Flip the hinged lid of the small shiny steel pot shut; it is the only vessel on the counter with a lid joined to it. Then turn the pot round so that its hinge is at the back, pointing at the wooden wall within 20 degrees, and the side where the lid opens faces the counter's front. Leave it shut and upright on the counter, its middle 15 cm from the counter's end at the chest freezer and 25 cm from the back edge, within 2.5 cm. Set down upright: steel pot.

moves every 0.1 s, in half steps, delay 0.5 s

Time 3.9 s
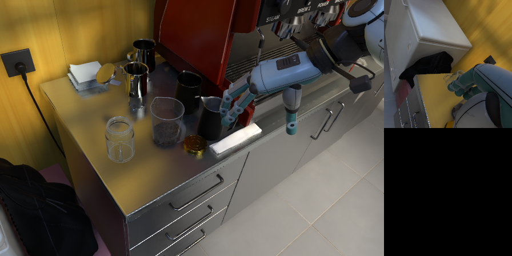C545 R549605357500600500401500513114t518487647i525624648m505625649r485625645l467623622e578545249

hold
Rt508504502i500504499m500501500
Rt544531501i502518492m500511498r500505499l500501500
Rt568567484i504534480m500527495r498514495l497505497
Rt559596460i506540471m500541486r496535482l492512492
Rt512602444i505528476m501543476r495535480l488519484
Rt480574456i503515486m501523484r496528479l489520481
Rt478536477m500514486r498511491l495507492
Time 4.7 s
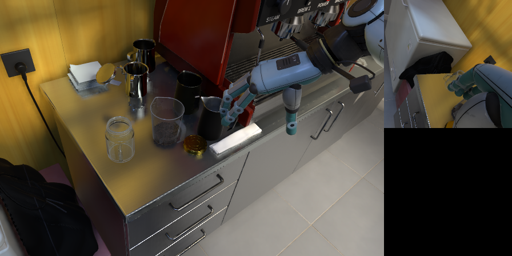C545 R549605357500600500401500513114t519488647i525625648m505625649r485625645l467623622e578545249

Rt488510495i500501498m500505495l498503497
Rt499500500i498478513m500490507r500494505l500498502
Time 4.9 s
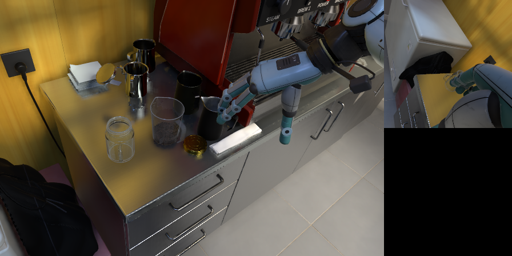C545 R549605357500600500401500513106t562516647i527642641m505638648r485631643l466623622e578545249

Rt503496503i497449516m500457520r502472515l502488509
Rt502496504i497440504m500437512r504445513l505464514
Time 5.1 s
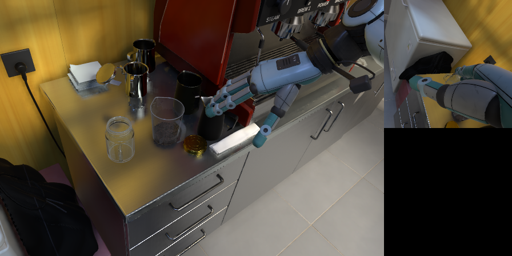C545 R549605357500600500401500513063t593585612i531663624m505668635r481658630l459635614e578545249

Rt505494504i498453492m501441497r504443502l507449505
Rt504496503i499477491m501465492r502458493l506457496
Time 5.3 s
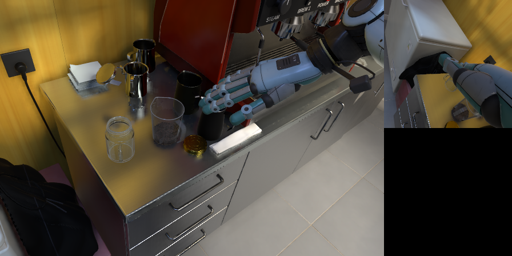C545 R549605357500600500401500513035t573620590i532669618m505678626r479669620l454645604e578545249

Rr501480493l503477493
Rm500494498
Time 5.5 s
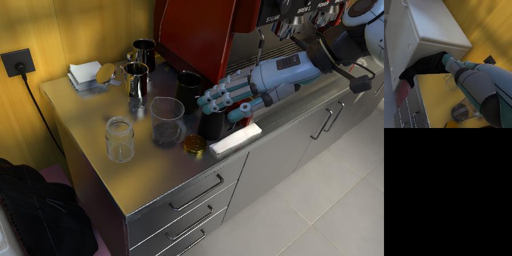C545 R549605357500600500401500513032t571621590i531663623m505678625r479668622l453644605e578545249

Rr500496497l501496497
R489502512l501497497
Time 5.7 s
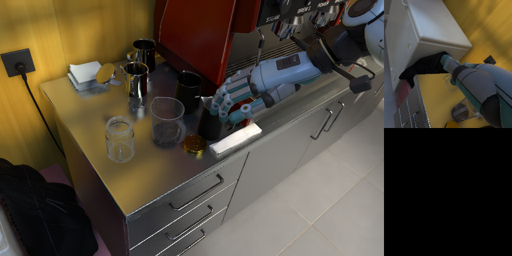C545 R549605357500600500401500513000t573618592i528619634m505638642r482638635l456628615e578545249

R470506531503500498500
R444510561505500497500m500499500
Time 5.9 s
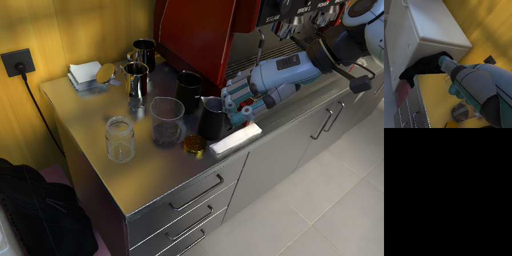C545 R549605357500600500401500513000t575615594i528598625m506607634r484603631l461592614e578545249

R420514586506500494500
R402516605507500493500
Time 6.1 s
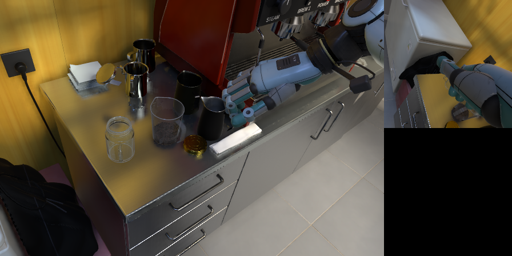C545 R549605357500600500401500513000t577614595i527596625m506602634r484596628l461585612e578545249

R391520615510500493500
R386520618510498493500
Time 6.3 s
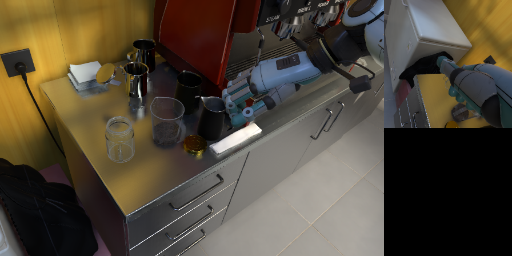C545 R548605358500600500401500513000t577614595i527596625m506601632r484594626l462582609e578545250

R385520619511498495500
R386520621511498495500
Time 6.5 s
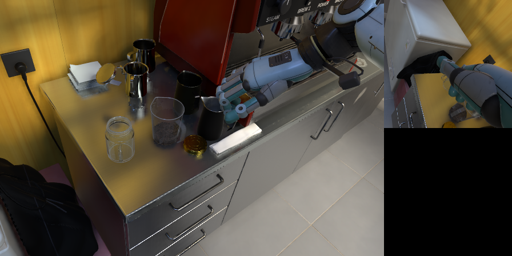C545 R545605362501600501401501513000t577614595i527596625m506601632r484593626l462582609e578545253

R386520621511500495500
R386520621513500494500
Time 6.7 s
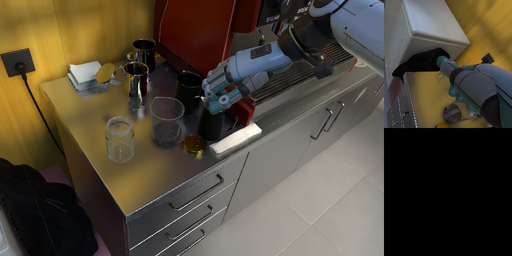C545 R537607370504600502401503513000t577614595i527596625m506600632r484593626l462582609e578545262

R384520622513500494500
R384520622513498494500
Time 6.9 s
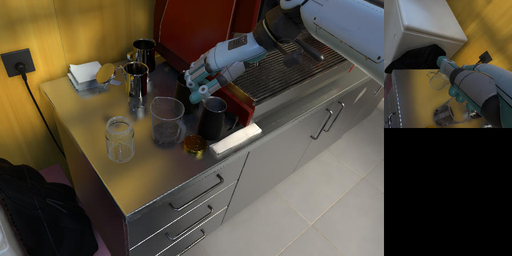C545 R528608380506600505401505513000t577614595i527596625m506600632r484593626l462582609e576545271

R384520622510498493500
R386520621510498493500
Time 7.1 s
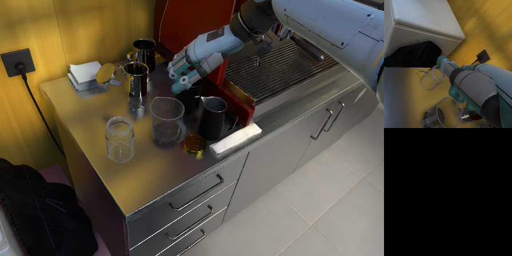C545 R519610390508599507401507512000t577614595i527596625m506600632r484593626l462582609e573546282

R386522621510498493500
R389520619513498494500
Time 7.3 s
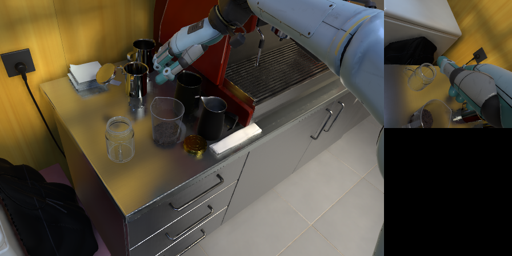C545 R510612401510599510401509512000t577614595i527596625m506600632r484593626l462582609e568549292

R396520614513498494500
R402518603511498495500
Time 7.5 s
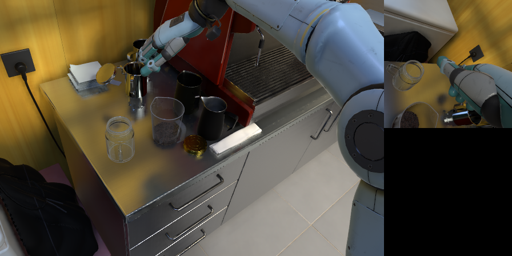C545 R500613411512598513401511512000t577614595i527596625m506600632r484593626l462582609e563552303

R418516590509498496500
R437512568
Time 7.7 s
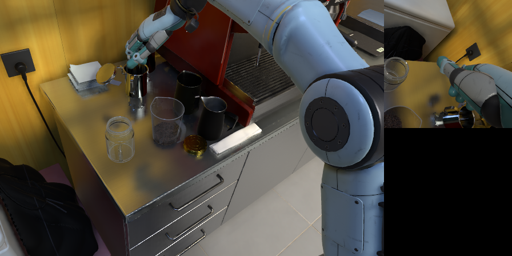C545 R491615421515598515402513512000t577614595i527596625m506600632r484593626l462582609e556558313

R464506540503500498500
hold
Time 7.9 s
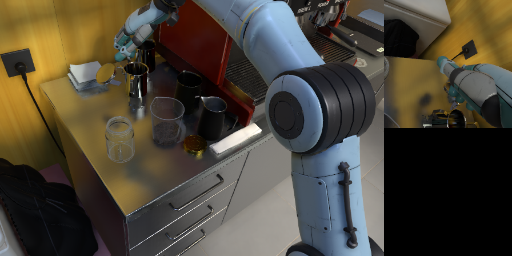C545 R482616431517597518402515512000t577614595i527596625m506600632r484593626l462582609e549565324

hold
hold
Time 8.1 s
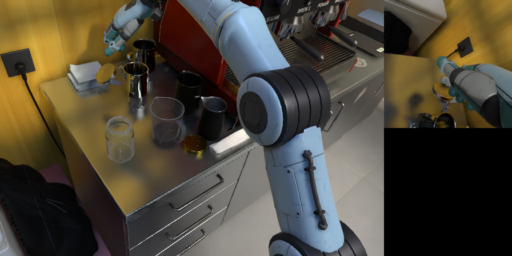C545 R473618441518596521402516512000t577614595i527596625m506600632r484593626l462582609e542573334

hold
R477516501
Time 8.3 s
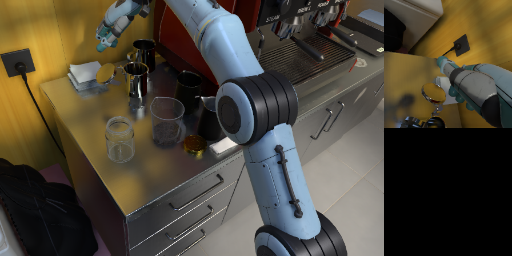C545 R467619447519595523402517512000t577614595i527596625m506600632r484593626l462582609e536582341

R448536501
R415564501
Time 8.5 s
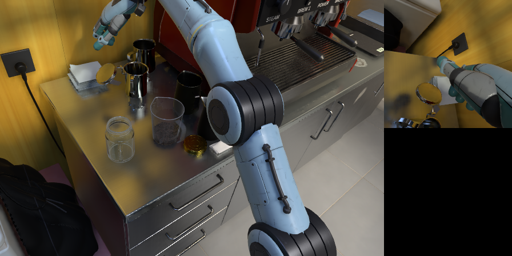C545 R465619449520595523402518512000t577614595i527596625m506600632r484593626l462582609e534586344

R398586502500502500500
R401608503496504501500
R417628502489504502500
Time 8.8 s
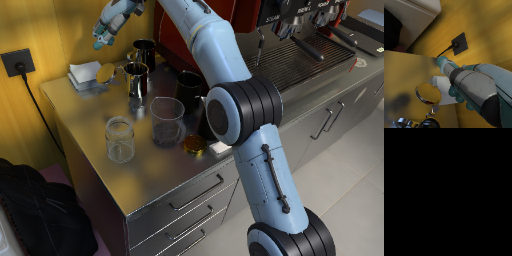C545 R465619449520595523402518512000t577614595i527596625m506600632r484593626l462582609e534586344

R447644504483504504500
R475648502479504504500
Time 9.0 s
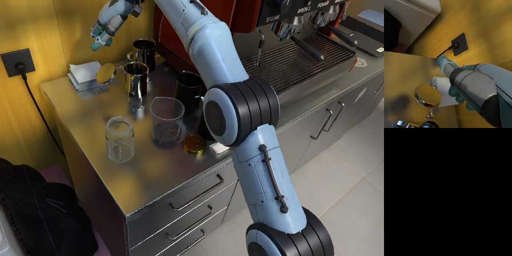C545 R462621449520595523402517512000t577614595i527596625m506600632r484593626l462582609e532588345

R512628500479504504500
R538594496483504504500
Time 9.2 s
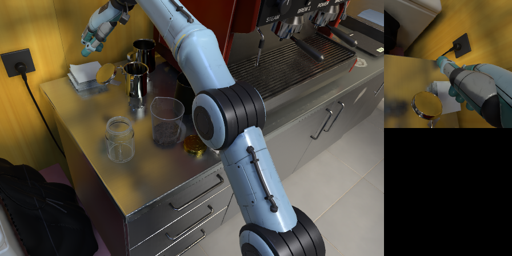C545 R454628450520595523402518512000t577614595i527596625m506600632r484593626l462582609e527593347

R553540494
R551492490
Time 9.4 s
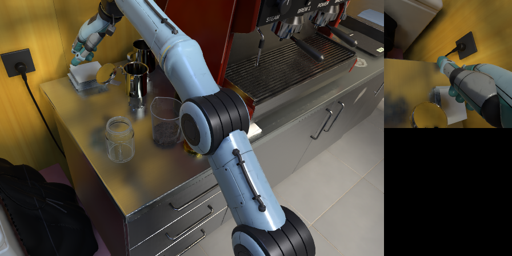C545 R446638450520596520403518513000t577614595i527596625m506600632r484593626l462582609e522600349

R538452492
R520424494
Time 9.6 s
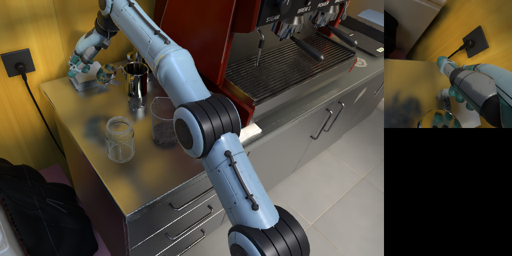C545 R443651450520597514402518513000t577614595i527596625m506600632r484593626l462582609e521605352

R508410497
R506402498502502499500
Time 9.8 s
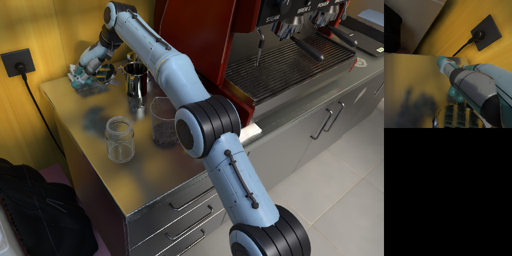C545 R446660450519598509403518514000t577614595i527596625m506600632r484593626l462582609e522605353

R514398503502508499500
R526400507504514499500
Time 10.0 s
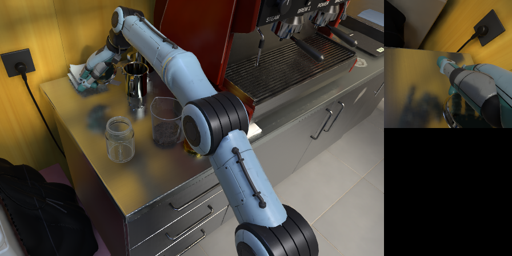C545 R450661449518598507402517514000t577614595i527596625m506600632r484593626l462582609e525601351

R543416522502526503500
R554438539501538509500
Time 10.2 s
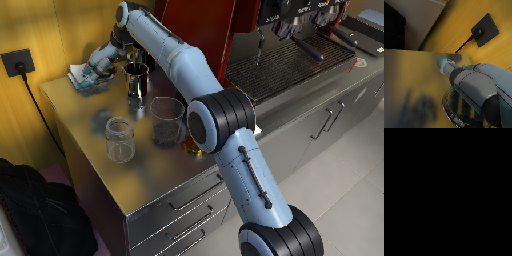C545 R452656448518598507402517514000t577614595i527596625m506600632r484593626l462582609e527598350

R562472557498548518500
R558500567495554525500
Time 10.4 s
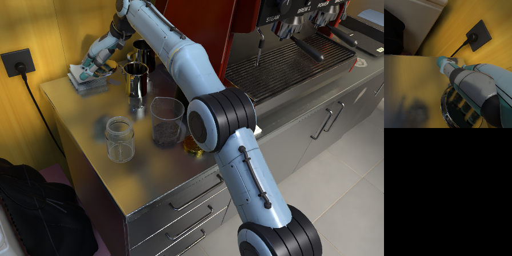C545 R453648448518598507402517514000t577614595i527596625m506600632r484593626l462582609e527598351

R551518567494552528500
R541524559498544526500
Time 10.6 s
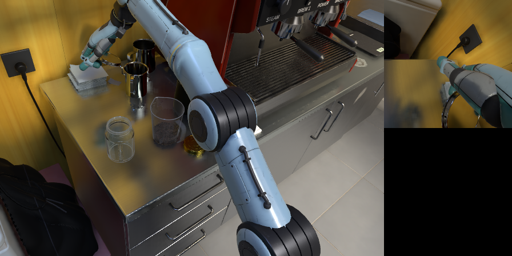C545 R454639449518598508403517517000t577614595i527596625m506600632r484594626l462582609e527598351

R526516540499528517500
hold
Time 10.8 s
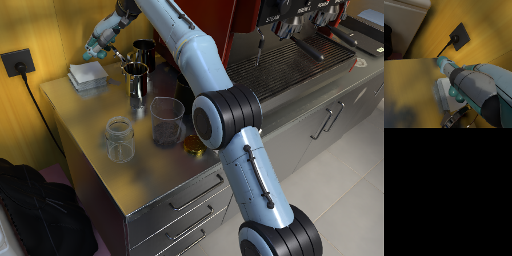C545 R458633451517598507405515527000t577614595i527596625m506600632r484594626l462582609e530596350

hold
hold
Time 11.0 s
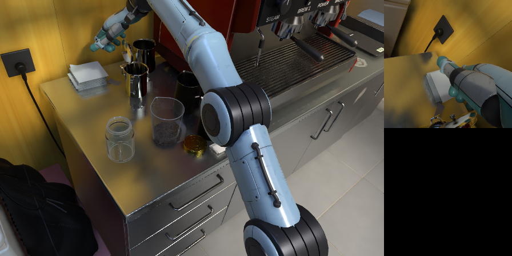C545 R463632456511599503409509541000t577614595i527596625m506600632r484594626l462582609e534594351

hold
Rt502497502i500501503
